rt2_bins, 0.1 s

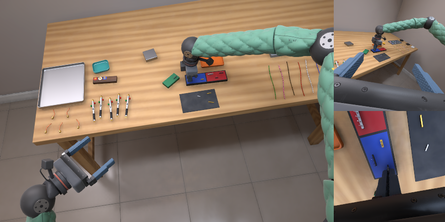R 863 -521 35, 3 4 -100, -74 67 0, 4. L 767 31 316, -1 -99 -14, -100 0 9, 110. Camera 356 81 1089, 38 -33 -86, -74 -67 -7

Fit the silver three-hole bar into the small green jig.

0 128 128 134 128 128 128 242 128 128 128 128 128 128 0
